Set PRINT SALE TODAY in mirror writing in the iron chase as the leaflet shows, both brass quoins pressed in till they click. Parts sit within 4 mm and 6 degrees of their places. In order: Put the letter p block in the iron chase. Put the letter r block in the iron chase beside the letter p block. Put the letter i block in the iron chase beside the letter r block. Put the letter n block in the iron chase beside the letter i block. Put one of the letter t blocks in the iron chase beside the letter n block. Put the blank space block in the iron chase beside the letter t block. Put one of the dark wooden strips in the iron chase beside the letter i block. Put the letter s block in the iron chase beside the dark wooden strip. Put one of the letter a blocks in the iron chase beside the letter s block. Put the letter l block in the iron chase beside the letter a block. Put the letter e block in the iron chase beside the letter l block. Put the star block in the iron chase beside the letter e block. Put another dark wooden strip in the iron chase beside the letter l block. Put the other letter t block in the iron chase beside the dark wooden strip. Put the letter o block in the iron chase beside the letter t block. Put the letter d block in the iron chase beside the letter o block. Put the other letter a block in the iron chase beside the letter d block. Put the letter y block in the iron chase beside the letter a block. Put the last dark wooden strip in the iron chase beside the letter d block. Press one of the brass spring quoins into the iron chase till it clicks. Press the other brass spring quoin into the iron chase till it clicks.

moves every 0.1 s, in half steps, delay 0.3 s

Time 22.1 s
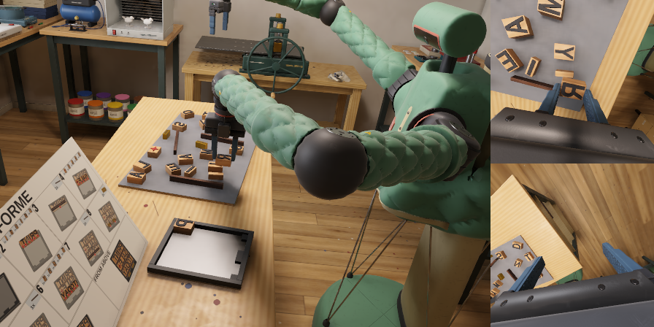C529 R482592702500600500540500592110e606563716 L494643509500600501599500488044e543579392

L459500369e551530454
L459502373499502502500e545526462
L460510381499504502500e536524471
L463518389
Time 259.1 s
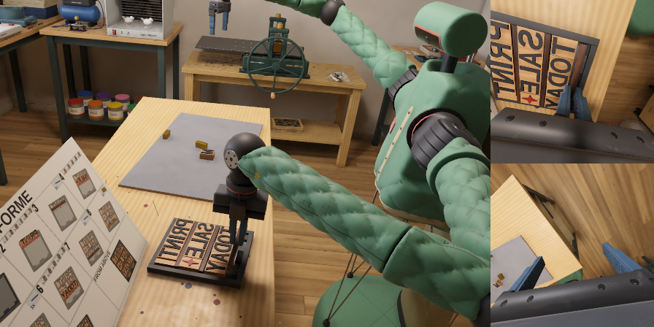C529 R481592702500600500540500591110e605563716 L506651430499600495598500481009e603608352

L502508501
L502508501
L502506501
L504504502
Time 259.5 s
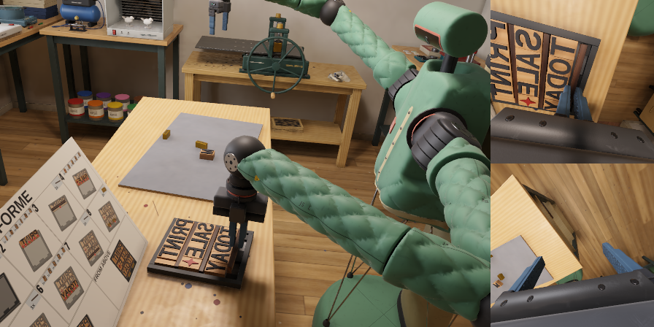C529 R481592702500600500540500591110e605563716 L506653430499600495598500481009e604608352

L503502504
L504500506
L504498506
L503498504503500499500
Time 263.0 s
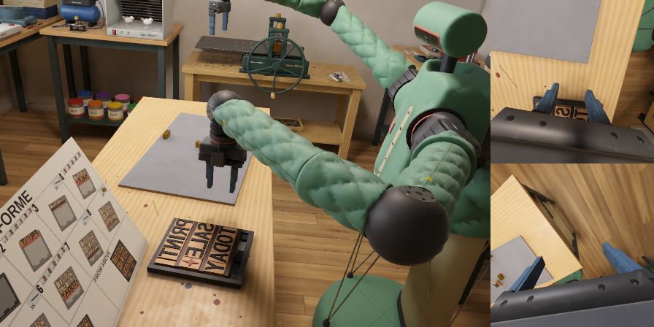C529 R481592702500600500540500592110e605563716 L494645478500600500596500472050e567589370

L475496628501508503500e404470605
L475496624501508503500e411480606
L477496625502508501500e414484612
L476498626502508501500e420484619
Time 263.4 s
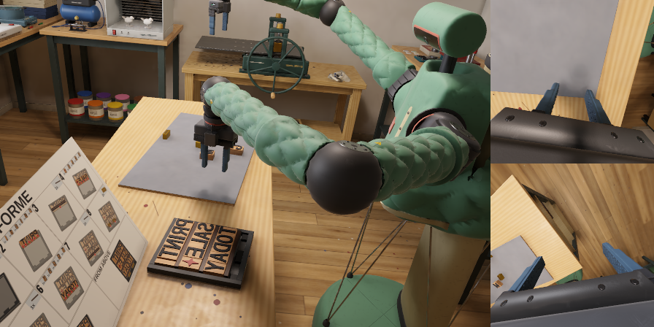C529 R481592703500600500540500591110e605563716 L489645504501600499594499467050e546581389

L476500622502508501500e428492616
L475502624502508501500e431496624
L474510617502506501500e439506617
L478518609502506501500e446514611
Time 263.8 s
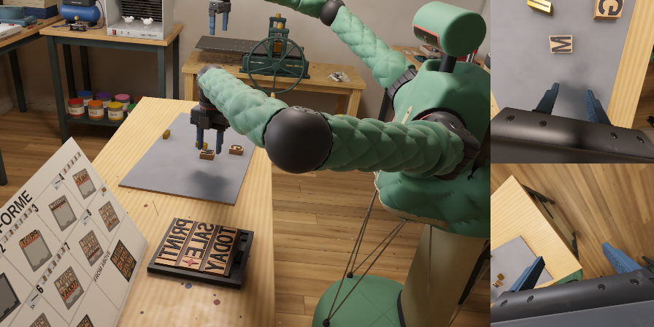C529 R482592703500600500540500591110e606563716 L484645531500600499592500462050e530575410

L481524589e456520594
L485524566501502503500e467520577
L491520547501502503500e476518559
L496512527
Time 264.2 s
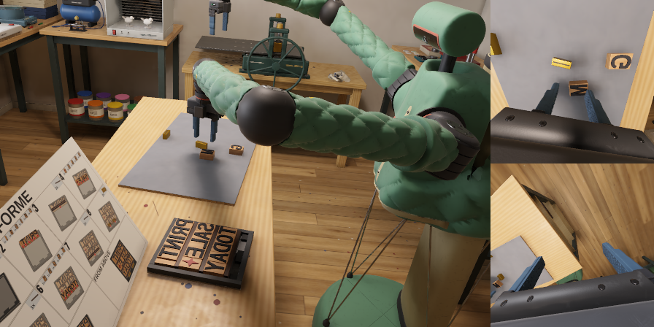C529 R481592703500600500540500591110e606563716 L479648556501600500590499457050e518575434

L499504511
L501500503
hold
hold
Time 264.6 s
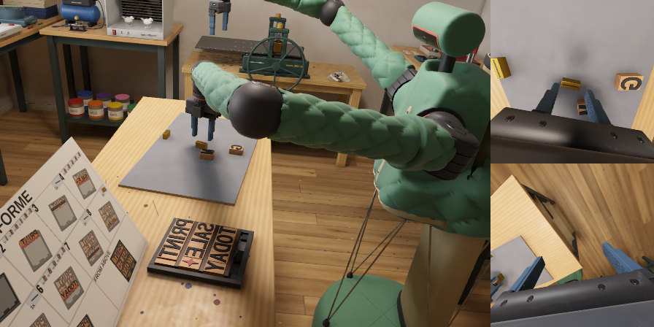C529 R482592703500600500540500592110e606563716 L476652565500600500590500457050e514576445

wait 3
L501498494
L502498492
hold
hold
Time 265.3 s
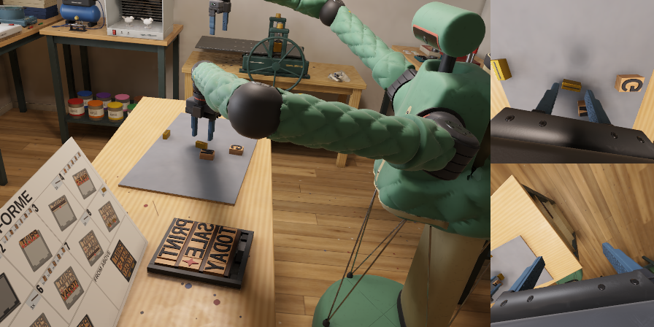C529 R482592703500600500540500591110e606563716 L476652565499600500590501456050e513577445

hold
L500502500501502498500
L500510500
L502516501
L503518499
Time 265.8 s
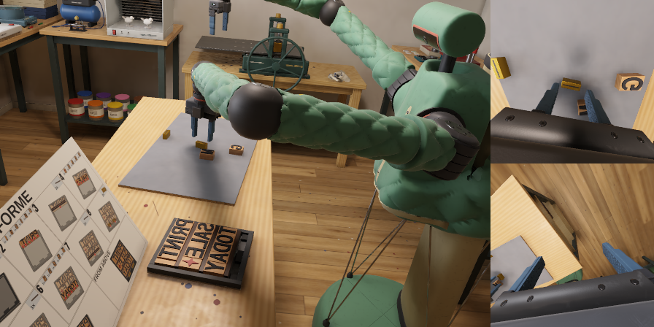C529 R482592703500600500540500591110e606563716 L476652565499600500590501456050e514577445

L503516499
L501510498
L501504498
hold
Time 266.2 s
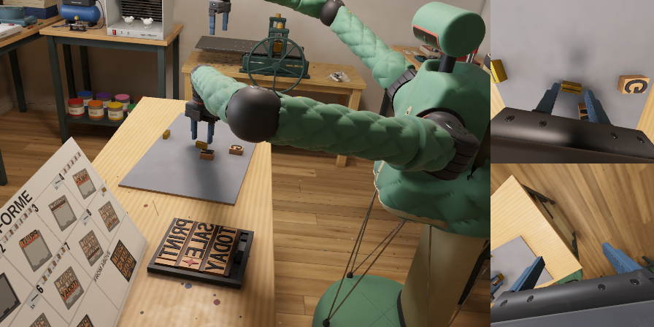C529 R482592703500600500540500591110e606563716 L476656565500600500590500456050e513579445

L501498498500500500478
hold
hold
hold
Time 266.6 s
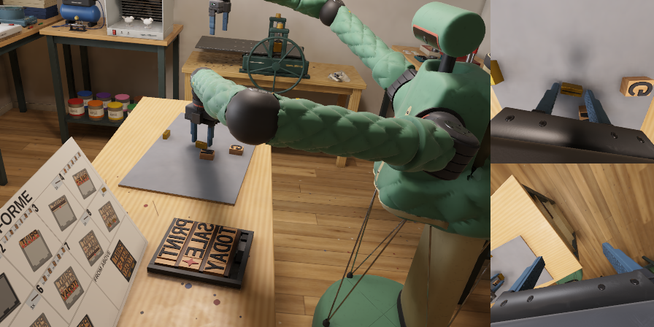C529 R482592703500600500540500591110e606563716 L476658565500600500590500456050e513580445

hold
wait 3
L504480497
L504462493500502500500e501486507
L508438475500510500500e510474489
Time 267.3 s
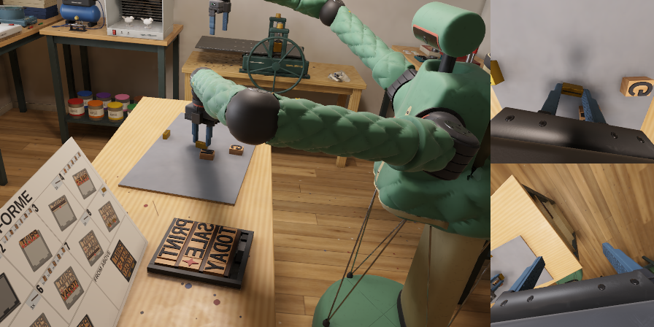C529 R482592703500600500540500591110e606563716 L476658565500600500590500456039e513580445

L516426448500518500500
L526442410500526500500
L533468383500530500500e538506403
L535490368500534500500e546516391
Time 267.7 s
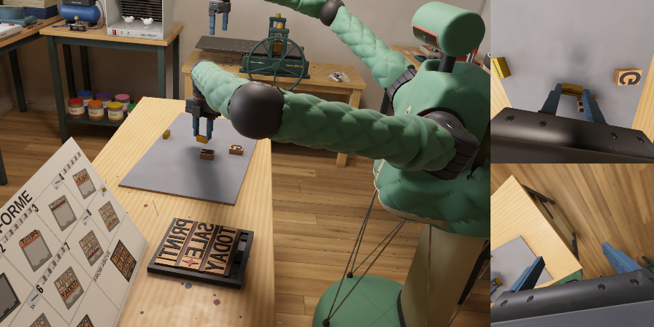C529 R481592703500600500540500592110e606563716 L477649562500600500587500451039e514576443

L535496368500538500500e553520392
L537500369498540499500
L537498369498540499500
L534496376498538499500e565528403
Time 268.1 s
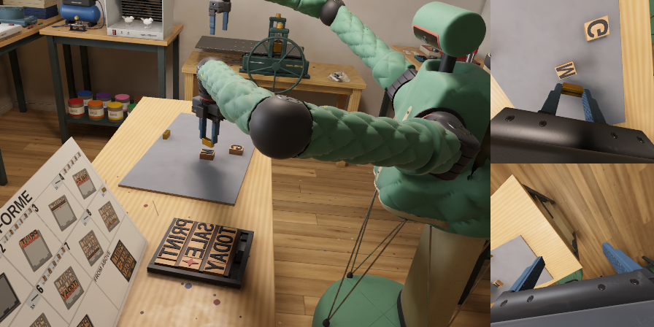C529 R482592702500600500540500592110e606563716 L484643538499600500574501433039e524575421

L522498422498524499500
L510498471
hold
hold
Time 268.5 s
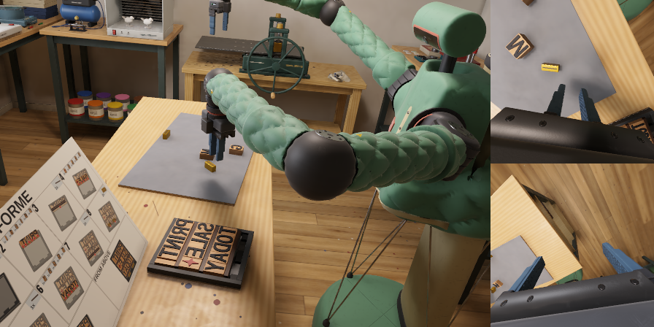C529 R482592703500600500540500591110e606563716 L490643512499600500553500415028e538580398

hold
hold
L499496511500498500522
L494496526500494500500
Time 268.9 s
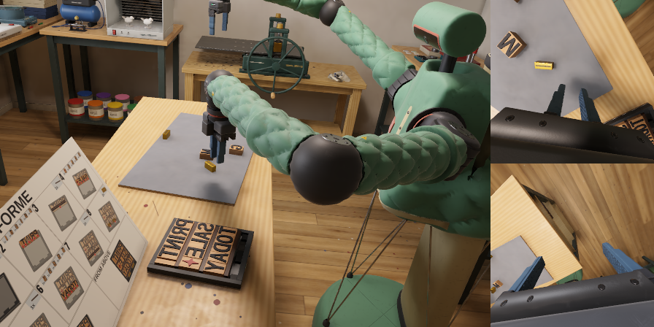C529 R481593703501600500540500592110e605563716 L491643511500600499552499414028e540581395

L490508548500488500500
L485520564502482501500
L485532564502482501500e451504563
L488538552502484501500e459504558
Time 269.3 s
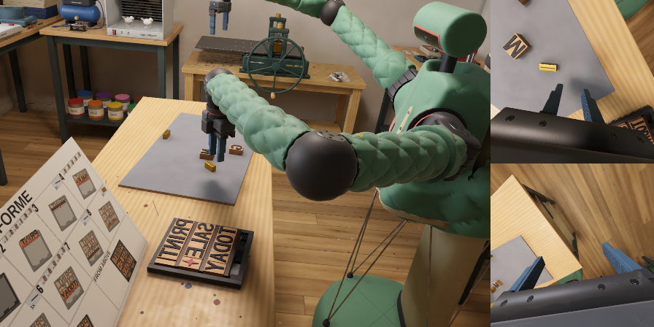C529 R482592702500600500540500591110e606563716 L490643515500600499554499416046e538580397

L493528532502490501500e470512539
L498518519502494501500e479516525
L501508507e486510520
hold
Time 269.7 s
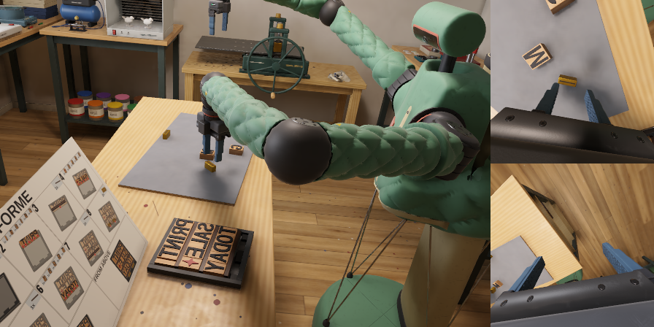C529 R481593703500600500540500592110e606563716 L487650527500600500564500423050e530580408

L501498498
L501498498500500500500
hold
hold
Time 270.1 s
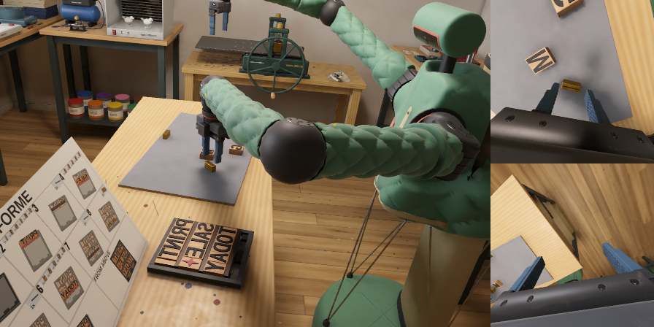C529 R482592703500600500540500592110e606563716 L486652529500600500565500424050e528581410

L501504498500504500500
L499510497500506500500
L499518497500506500500
L501518498
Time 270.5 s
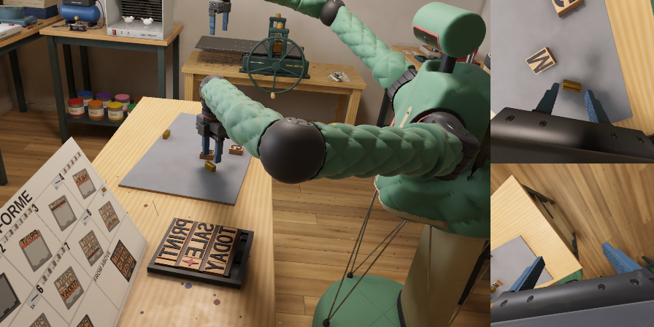C529 R482592703500600500540500591110e606563716 L486652529500600500565500424050e528581411

L503516499
L501510498
L501506498
hold
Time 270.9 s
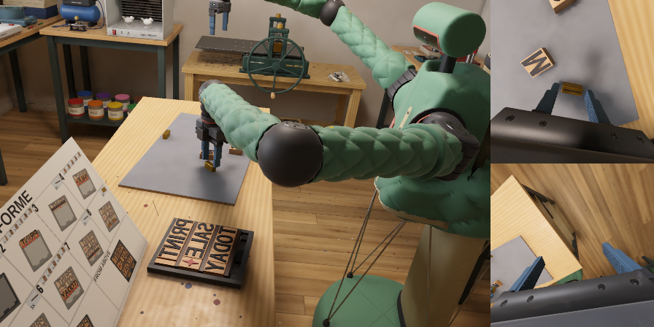C529 R482592703500600500540500591110e606563716 L486656529500600500562500422050e528583411

hold
L502498496500500500478
hold
hold
hold
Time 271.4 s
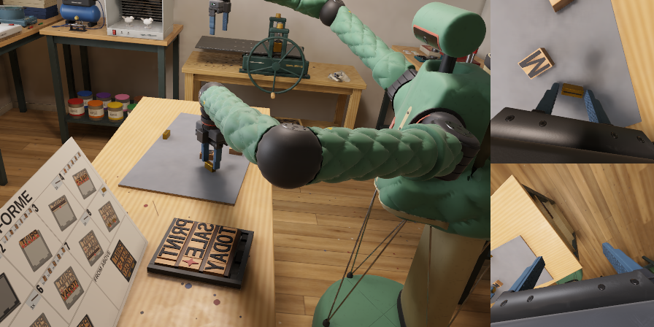C529 R482592703500600500540500591110e606563716 L486658529500600500562500422050e527584411

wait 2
L503482499
L502464496500502500500
L507440481500508500500e510478494
L513428460500514500500
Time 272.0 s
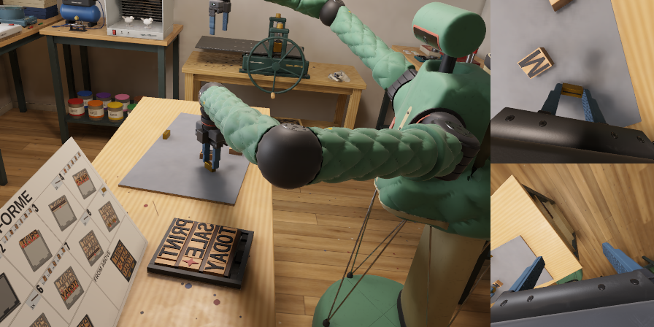C529 R482592703500600500540500591110e606563716 L486658529500600500562500422039e527584411

L522440424502522501500
L531466391500528500500e561514416
L535486373500532500500e572526406
L535494374500532500500e576528412
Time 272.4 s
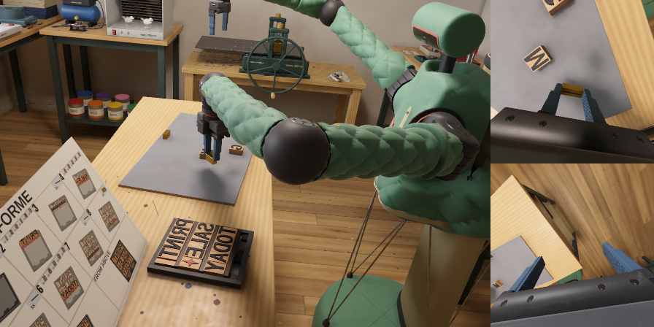C529 R481592703500600500540500592110e606563716 L487648526500600500558500419039e531580407

L535498374500534500500e582534413
L535498377498536499500e583538420
L535496379498536499500e589538423
L535498377498534499500e592538429
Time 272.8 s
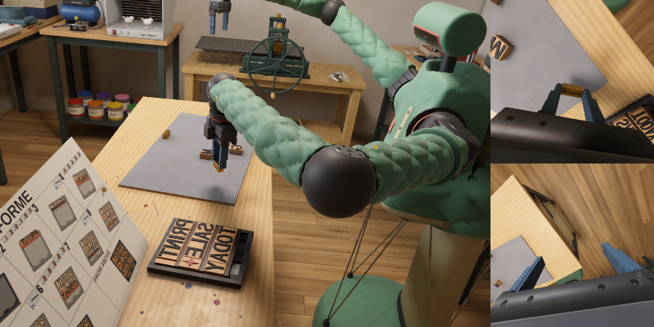C529 R482592702500600500540500591110e606563716 L493643502499600501539501408039e547584387

L535500377500534500500e596540436
L535502379500534500500
L534512385498530499500
R502500501 L532522393498528499500
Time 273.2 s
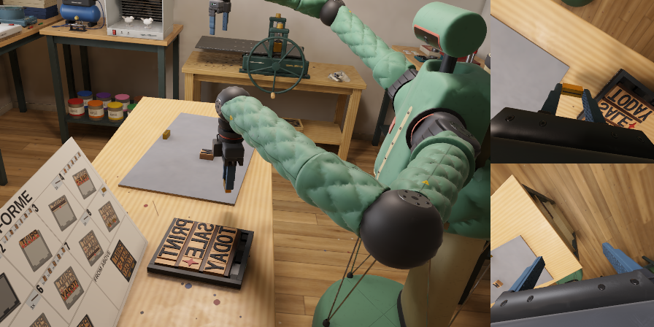C529 R482592703500600500540500591110e606563716 L500643476499600500514500401039e568592369

L525526412500522500500
L520526432500518500500
L515520456498512499500
L511514472498506499500
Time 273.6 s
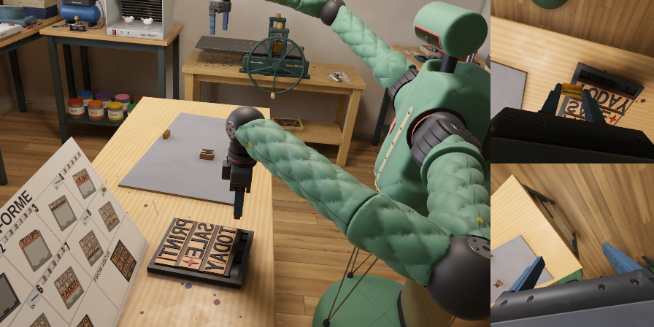C529 R482592702500600500540500591110e605563716 L507646452500600501491501400039e591602357

L506504487
hold
hold
hold
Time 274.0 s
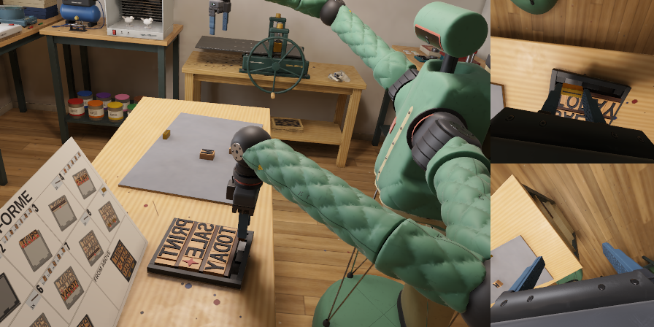C529 R482592702500600500540500591110e605563716 L510651440500600500482500402039e601607353

hold
hold
L502496505
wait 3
L502498501
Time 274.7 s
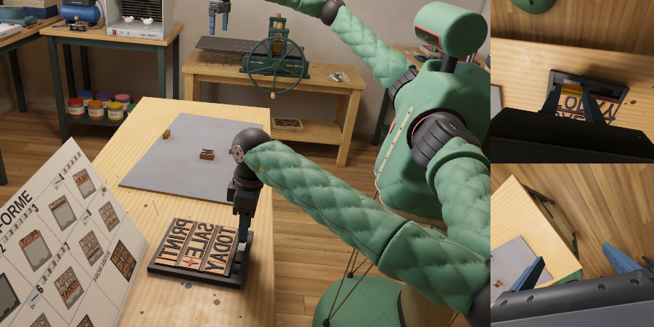C529 R481592702500600500540500592110e605563716 L510652440500600500482500402039e601607353

L503502499499502502500
L503506499
L503508499
L504508502
L504510502
